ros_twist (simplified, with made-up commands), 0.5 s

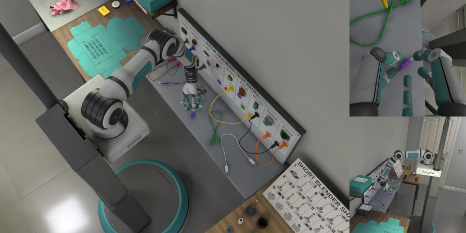R 502 21 64, -38 -47 -80, -58 79 -19, 44, tips 0 -30 147, 28 -9 147, 17 24 146, -18 24 147, -29 -10 147. Base. Camera -69 -649 1692, 25 38 -89, 75 -66 -7

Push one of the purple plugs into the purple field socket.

twist: {linear: {x: -0.029, y: -0.015, z: -0.047}, angular: {x: 0.00, y: 0.00, z: 0.00}}
gripper: {position: 0.044}
thumb: {thumb_x: 0.000, thumb_y: 0.000, thumb_z: 0.000}
index: {index_x: 0.000, index_y: 0.000, index_z: 0.000}
middle: {middle_x: 0.000, middle_y: 0.000, middle_z: 0.000}
ring: {ring_x: 0.000, ring_y: 0.000, ring_z: 0.000}
little: {little_x: 0.000, little_y: 0.000, little_z: 0.000}
cmd_vel: {linear: {x: 0.000, y: 0.000}, angular: {z: 0.000}}
